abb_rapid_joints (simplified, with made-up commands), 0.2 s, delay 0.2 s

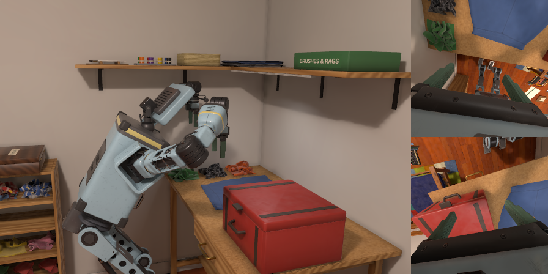R joints 156 59 -87 108 -59 116 -123, 400 -311 379, 0 0 -100, 1 100 0, 110. L joints 157 43 -84 99 124 -115 64, 419 225 416, 0 0 -100, 0 -100 0, 110. Torso joints 371. Base. Camera -80 -1759 767, 27 94 -21, 96 -28 2
T_ROB_R: MoveAbsJ [156.2,58.9,-87.1,107.5,-59.4,115.6,-123.4], v10, fine, tool0;
T_ROB_R: g_MoveTo 110.0;
T_ROB_L: MoveAbsJ [156.5,43.5,-84.4,98.8,123.9,-114.8,64.4], v10, fine, tool0;
T_ROB_L: g_MoveTo 110.0;
Set_torso [370.8];
Set_base [0.0,0.0,0.0];

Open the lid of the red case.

T_ROB_R: MoveAbsJ [162.9,73.2,-94.6,118.1,-59.7,115.8,-128.2], v300, fine, tool0;
